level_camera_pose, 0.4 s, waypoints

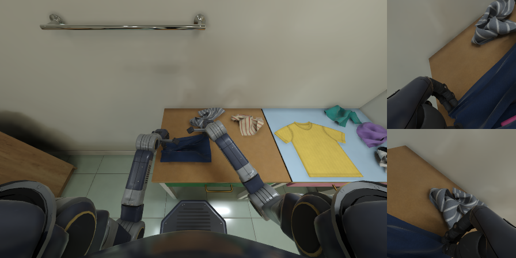R 67 624 409, -3 100 3, 0 -3 100, 0, tips 15 39 126, 24 49 125, 7 51 126, -10 43 56, -22 42 51. L -155 634 356, 2 100 1, 1 1 -100, 28, tips 15 -25 124, 24 -68 126, 7 -69 125, -10 -41 66, -21 -40 59. Base. Head 0 54. Camera 1447, 0 81 58, 100 0 0
R517656352497600503500497600000t500500500i500500500m500500500r500500500l500500500 L461658339502600501501501400028t500500500i500500500m500500500r500500500l500500500 B500500500 E500500

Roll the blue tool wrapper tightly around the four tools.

R517656352497600502500498600000t500513496i498494498m499494497l501499501 L461661339502600500501500400028t500500501l500500499 B501500500 E499500
